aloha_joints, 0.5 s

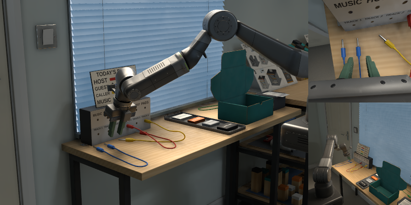R joints -53 74 44 -23 52 67, 614 531 71, 37 -1 -93, -1 -100 1, 30. Torso joints 438. Base. Camera -650 1479 552, 72 -65 -23, -67 -74 -1
[-0.931, 1.284, 0.765, -0.397, 0.903, 1.161, 0.28, 0.438, 0.000, 0.000, 0.000]

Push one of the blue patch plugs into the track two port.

[-0.934, 1.288, 0.754, -0.394, 0.907, 1.159, 0.28, 0.438, 0.000, 0.000, 0.000]
